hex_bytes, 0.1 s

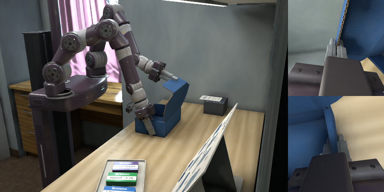R 33 515 1106, 37 91 -19, -42 -2 -91, 13. L 142 302 1224, 84 38 -39, -34 93 16, 6. Base. Camera 535, 0 30 96, 100 2 0

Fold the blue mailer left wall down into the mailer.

800800800800800800FFF8068148068577E97FABBC800800800
